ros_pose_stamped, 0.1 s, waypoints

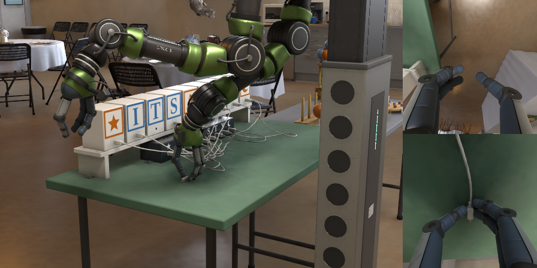R 305 211 818, -4 8 -100, -100 -4 3, 10, tips 0 -14 146, 12 13 147, -12 13 148. L 380 590 1022, 26 0 -97, 0 100 -1, 21, tips 0 19 146, 12 -19 146, -12 -19 146. Base. Camera -579 1534 1328, 52 -82 -24, -85 -53 -1
right_pose: {position: {x: 0.3047, y: 0.2106, z: 0.8181}, orientation: {x: -0.718, y: 0.694, z: 0.040, w: 0.016}}
right_gripper: {position: 0.0095}
right_thumb: {thumb_x: 0.0000, thumb_y: -0.0137, thumb_z: 0.1459}
right_index: {index_x: 0.0115, index_y: 0.0129, index_z: 0.1469}
right_middle: {middle_x: -0.0115, middle_y: 0.0128, middle_z: 0.1477}
left_pose: {position: {x: 0.3800, y: 0.5902, z: 1.0223}, orientation: {x: -0.002, y: 0.991, z: -0.003, w: 0.132}}
left_gripper: {position: 0.0212}
left_thumb: {thumb_x: 0.0000, thumb_y: 0.0195, thumb_z: 0.1455}
left_index: {index_x: 0.0115, index_y: -0.0187, index_z: 0.1464}
left_middle: {middle_x: -0.0115, middle_y: -0.0190, middle_z: 0.1463}
base: {forward: 0.0000, left: 0.0000, turn_left: 0.000}

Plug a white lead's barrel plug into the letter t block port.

right_pose: {position: {x: 0.3043, y: 0.2099, z: 0.8155}, orientation: {x: -0.718, y: 0.694, z: 0.041, w: 0.016}}
right_gripper: {position: 0.0000}
right_thumb: {thumb_x: 0.0000, thumb_y: -0.0137, thumb_z: 0.1449}
right_index: {index_x: 0.0115, index_y: 0.0069, index_z: 0.1470}
right_middle: {middle_x: -0.0115, middle_y: 0.0114, middle_z: 0.1473}
left_pose: {position: {x: 0.3803, y: 0.5895, z: 1.0224}, orientation: {x: -0.002, y: 0.991, z: -0.003, w: 0.132}}
left_thumb: {thumb_x: 0.0000, thumb_y: 0.0201, thumb_z: 0.1456}
left_index: {index_x: 0.0115, index_y: -0.0194, index_z: 0.1468}
left_middle: {middle_x: -0.0115, middle_y: -0.0191, middle_z: 0.1468}
base: {forward: 0.0000, left: 0.0003, turn_left: 0.000}
